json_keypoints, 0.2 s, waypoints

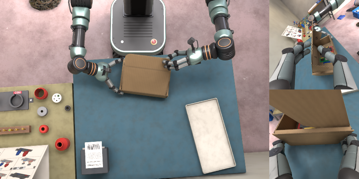R 543 -80 893, 10 83 -55, 99 -12 0, 126, tips 0 -84 140, 12 81 141, -12 79 144. L 514 113 1078, 13 -93 -35, -75 13 -64, 19, tips 0 18 146, 12 -17 147, -12 -18 147. Base. Camera 799 -20 2161, -15 0 -99, 0 100 0
{"right": {"points": [530.6, -179.5, 959.8, 470.3, -71.3, 893.5, 615.3, -89.3, 893.4], "thumb": [0.0, -84.3, 139.5], "index": [11.5, 80.9, 141.3], "middle": [-11.5, 79.4, 143.6]}, "left": {"points": [498.0, 224.7, 1119.7, 499.1, 115.8, 1065.7, 528.3, 110.6, 1090.6], "thumb": [0.0, 18.5, 145.7], "index": [11.5, -16.5, 147.1], "middle": [-11.5, -18.1, 147.1]}, "base": [0.0, 0.0, 0.000]}

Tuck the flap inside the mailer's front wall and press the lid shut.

{"right": {"points": [530.7, -178.1, 959.6, 470.5, -70.0, 893.1, 615.5, -88.1, 892.9], "thumb": [0.0, -54.6, 149.2], "index": [11.5, 61.9, 148.3], "middle": [-11.5, 49.4, 151.6]}, "left": {"points": [499.8, 224.8, 1120.8, 505.0, 115.3, 1069.9, 527.0, 111.6, 1088.3], "thumb": [0.0, 13.5, 145.7], "index": [11.5, -10.5, 147.0], "middle": [-11.5, -12.1, 147.1]}, "base": [0.1, 0.0, 0.000]}
